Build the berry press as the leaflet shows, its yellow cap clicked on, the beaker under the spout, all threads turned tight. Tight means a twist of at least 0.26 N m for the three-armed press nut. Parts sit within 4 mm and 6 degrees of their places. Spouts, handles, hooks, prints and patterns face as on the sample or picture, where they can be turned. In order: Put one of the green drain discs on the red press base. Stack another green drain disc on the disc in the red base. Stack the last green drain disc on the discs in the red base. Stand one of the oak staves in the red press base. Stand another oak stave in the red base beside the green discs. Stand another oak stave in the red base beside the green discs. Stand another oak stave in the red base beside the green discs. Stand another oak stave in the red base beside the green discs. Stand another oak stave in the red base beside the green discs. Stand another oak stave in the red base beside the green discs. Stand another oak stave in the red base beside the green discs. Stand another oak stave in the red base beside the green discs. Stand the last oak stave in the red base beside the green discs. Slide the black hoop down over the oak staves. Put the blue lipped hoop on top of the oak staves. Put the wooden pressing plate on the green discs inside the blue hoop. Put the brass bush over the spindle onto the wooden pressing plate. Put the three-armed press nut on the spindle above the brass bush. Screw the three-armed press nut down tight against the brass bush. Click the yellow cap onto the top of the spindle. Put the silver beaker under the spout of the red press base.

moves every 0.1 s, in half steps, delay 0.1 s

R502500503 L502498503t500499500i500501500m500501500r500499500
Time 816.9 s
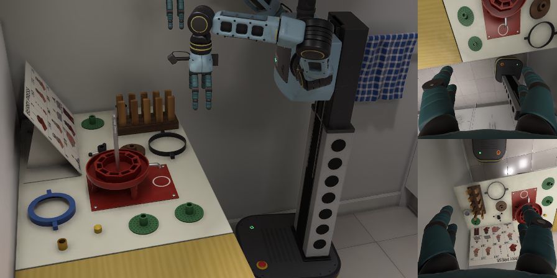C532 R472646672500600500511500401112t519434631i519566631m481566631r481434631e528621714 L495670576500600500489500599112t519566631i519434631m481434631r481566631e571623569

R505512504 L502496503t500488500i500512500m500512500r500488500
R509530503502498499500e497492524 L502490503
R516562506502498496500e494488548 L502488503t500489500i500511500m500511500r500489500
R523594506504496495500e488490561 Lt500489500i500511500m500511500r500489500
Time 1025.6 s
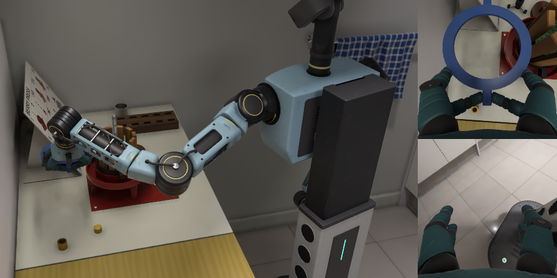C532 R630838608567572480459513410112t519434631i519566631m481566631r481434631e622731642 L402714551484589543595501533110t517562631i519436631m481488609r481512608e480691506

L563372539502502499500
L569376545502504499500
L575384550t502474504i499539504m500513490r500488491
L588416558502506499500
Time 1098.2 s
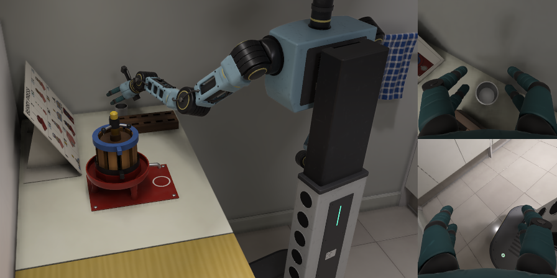C532 R636818648567572480459513410112t519434631i519566631m481566631r481434631e628712682 L413740711442558557569498572067t519541631i519458631m481458631r481541631e490698619

L504558499
L504554499
L506544498
L503526498
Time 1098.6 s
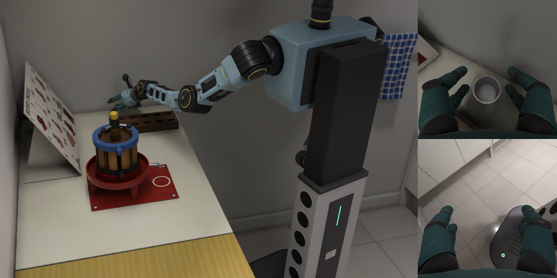C532 R636818648567572480459513410112t519434631i519566631m481566631r481434631e628712682 L413750711441557557569500572067t519541631i519458631m481458631r481541631e492697622

hold
hold
hold
hold
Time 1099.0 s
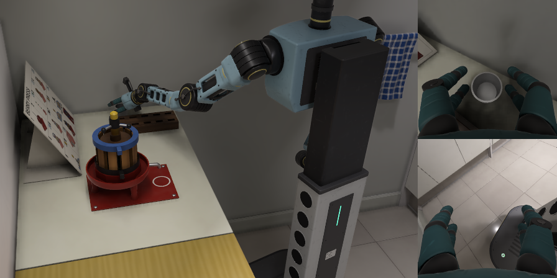C532 R636818648567572480459513410112t519434631i519566631m481566631r481434631e628712682 L413752711441557557569500572067t519541631i519458631m481458631r481541631e492697623

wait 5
Lt500491500i500509500m500516500r500484500
Lm500511502r500488502
Lm500511502r500489502
Lm500509502r500489501
L502498496m500510502r500488501
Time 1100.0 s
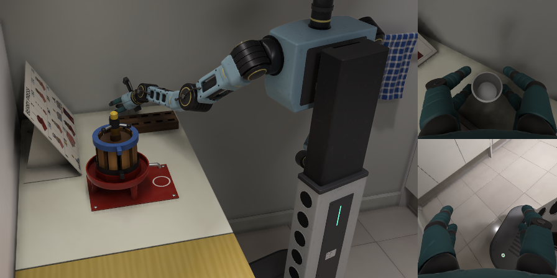C532 R636818648567572480459513410112t519434631i519566631m481566631r481434631e628712682 L413752711441557557569500572051t519533631i519466631m481468633r481531633e492697623

Lm500511501r500487500
Lm500513500
hold
hold
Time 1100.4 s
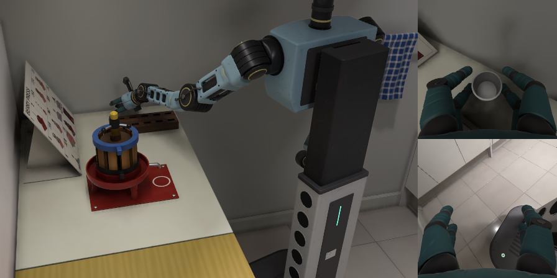C532 R636818648567572480459513410112t519434631i519566631m481566631r481434631e628712682 L414752711441557557569500572049t519533631i519467631m481469635r481530635e492697623

L502484499r500487498
L502466499
L502442499e489508473
L502424499
L503426498
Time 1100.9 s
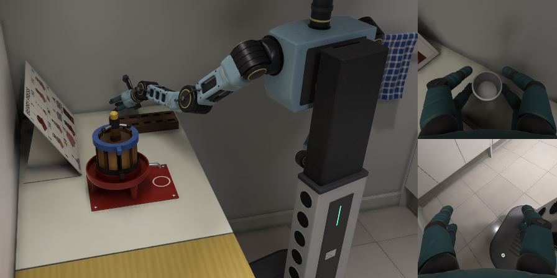C532 R636818648567572480459513410112t519434631i519566631m481566631r481434631e628712682 L413749711441557557569500572049t519533631i519467631m481469636r481530635e492698621

L504440499
L504462499
hold
L502492499
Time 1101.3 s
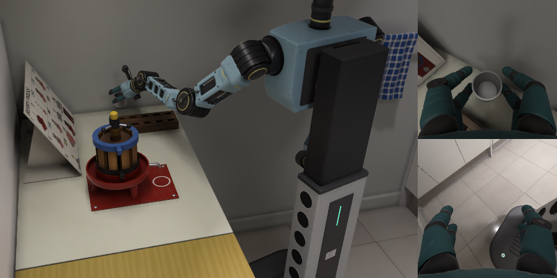C532 R636818648567572480459513410112t519434631i519566631m481566631r481434631e628712682 L414739711441557557569500572049t519533631i519467631m481469636r481530635e490698617

hold
hold
hold
B499500501
B491498510
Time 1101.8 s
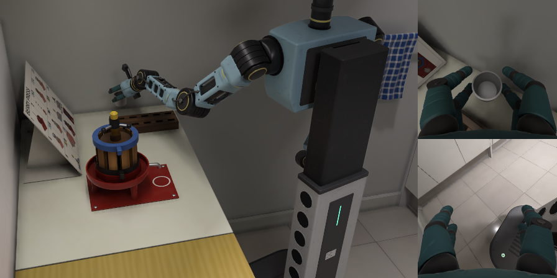C532 R636818648567572480459513410112t519434631i519566631m481566631r481434631e628712682 L413738711441557557569500572049t519533631i519467631m481469636r481530635e490698617

B478493527
B463488546
B452485558
B448483563
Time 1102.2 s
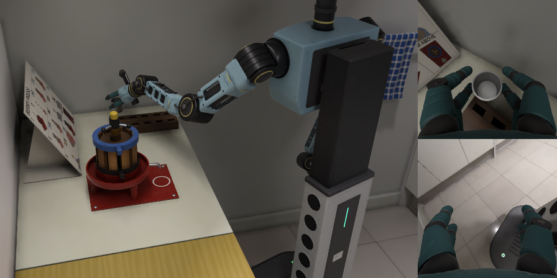C532 R639818646568571485466513407112t519434631i519566631m481566631r481434631e629712679 L412739694437558552564500577049t519533631i519467631m481469636r481530635e496699604

B450484560
B459487549
B473492532
B489496514
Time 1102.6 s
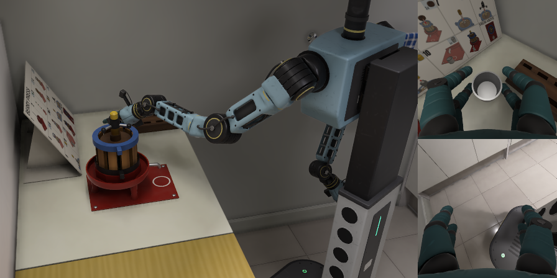C532 R649818639569572497482513403112t519434631i519566631m481566631r481434631e633712670 L418737647429557542550500586049t519533631i519467631m481469636r481530635e514698575

hold
hold
hold
hold
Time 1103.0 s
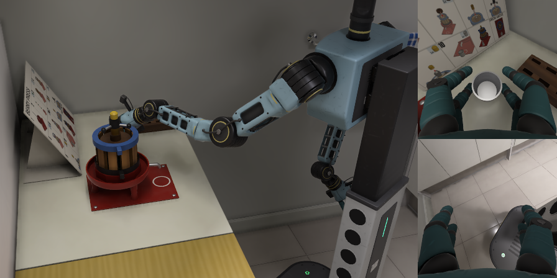C532 R650818639570572498484513402112t519434631i519566631m481566631r481434631e633712670 L419739643428557539548500588049t519533631i519467631m481469636r481530635e517698572

hold
hold
hold
hold
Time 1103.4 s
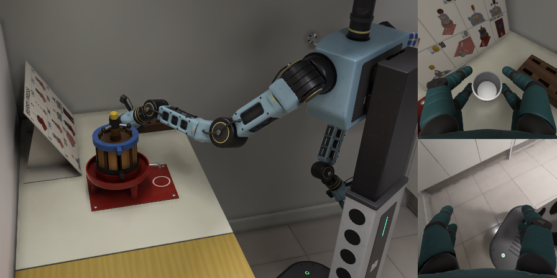C532 R650818639570572498484513402112t519434631i519566631m481566631r481434631e633712670 L419738642428557540548500588049t519533631i519467631m481469636r481530635e517699572

hold
hold
L507496495
L518494488500496500500
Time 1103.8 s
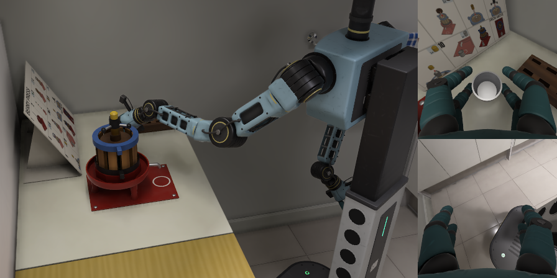C532 R650818639570572498484513402112t519434631i519566631m481566631r481434631e633712670 L419738642428557540548500588049t519533631i519467631m481469636r481530635e517698572

L536490475500492500500
L566484455500484500500
L591478435500478500500
L608474421500474500500e582560425
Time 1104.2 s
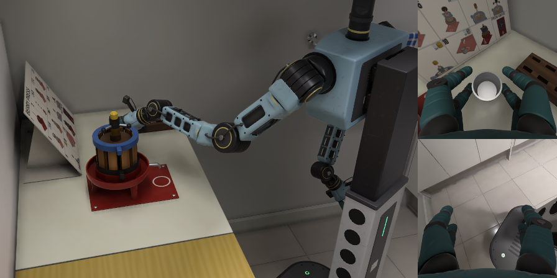C532 R650818639570572498484513402112t519434631i519566631m481566631r481434631e633712670 L423737639427557537545500589049t519533631i519467631m481469636r481530635e521702568

L616472414501472502500e587552426
L617472413501470502500e591544431
L619472412498470501500e594536439
L619472412498468501500e595530445
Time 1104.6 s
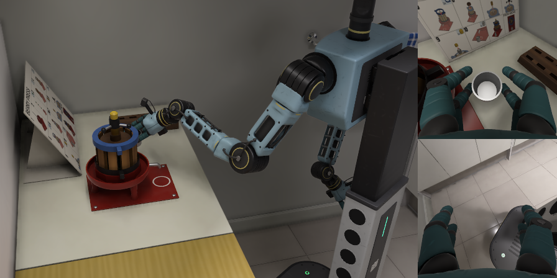C532 R650818639570572498484513402112t519434631i519566631m481566631r481434631e633712670 L440734626422557527532499595049t519533631i519467631m481469636r481530635e534711555

L619472412498468501500e596522449
L619472412500468500500e597516451
L616480414500470500500e598508452
L606512421500472500500e598502455
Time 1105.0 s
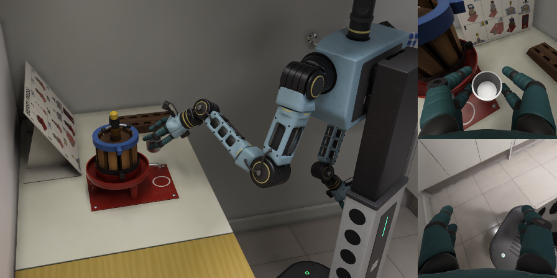C532 R650818639570572498484513402112t519434631i519566631m481566631r481434631e633712669 L456730614419557516519500598049t519533631i519467631m481469636r481530635e549715546

L592550432500476500500e593496459
L575582447500480500500e583494465
L558598458499484498500e568492475
L545588470
